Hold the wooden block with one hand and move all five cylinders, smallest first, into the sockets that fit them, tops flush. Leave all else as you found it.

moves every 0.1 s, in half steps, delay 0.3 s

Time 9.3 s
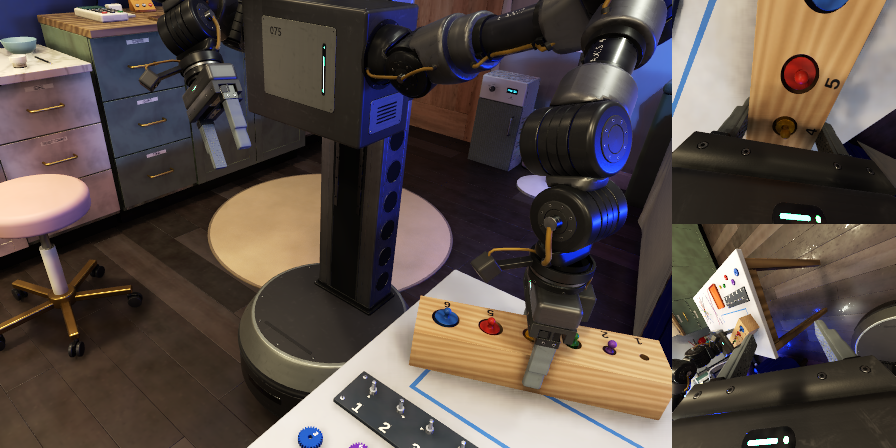C531 R463577426534578447445562556082e393508502 L567617363500600500527500596075e592514410

hold
hold
R503502499499500497500 L500488500
R508504494495500496500 L500472500
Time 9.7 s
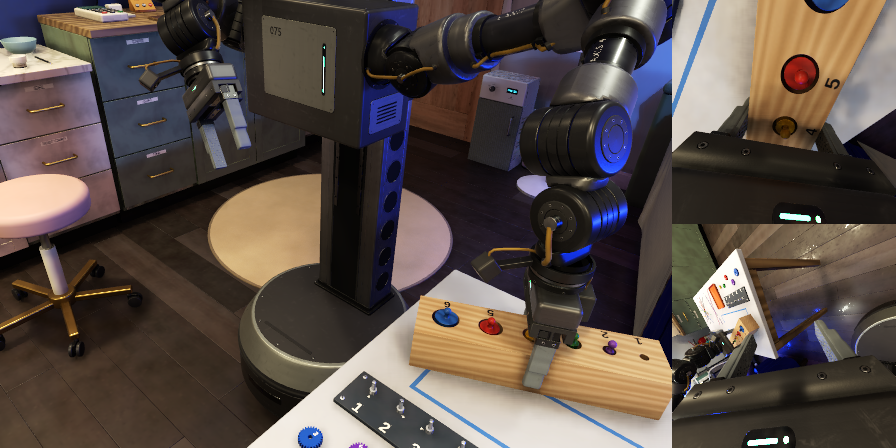C531 R463577426534578447445562556082e393508502 L567617363500600500527500596075e592514410

R514506490490502493500 L497444501
R519508487487502489500 L490420505
R524514484482502484500 L472414516498496499500
R530518478477502480500 L452430525499488497500
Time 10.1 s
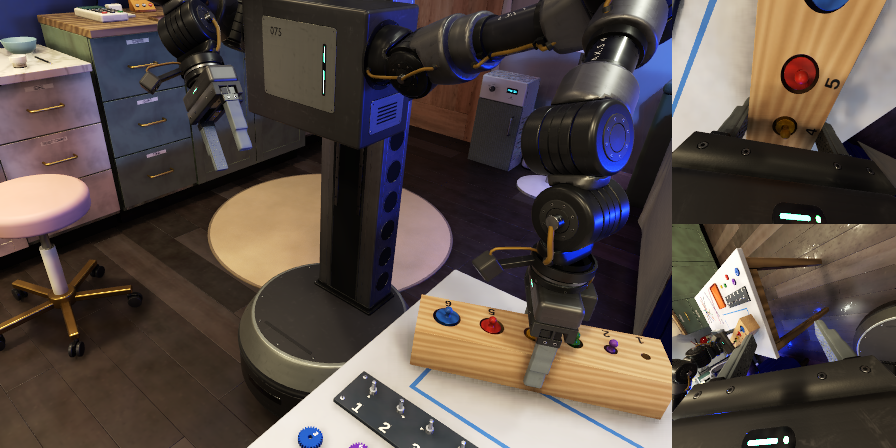C531 R465578424536575445447565554082e392510501 L567613363499600501527500596075e592511412

R534520473475504480500 L443458528501478498500
R536520472473504479500 L440478530502470501500e482484498
R538520472474504477500 L430486537499466502500e480488496
R536518473474502477500 L417486543499464502500e471488491
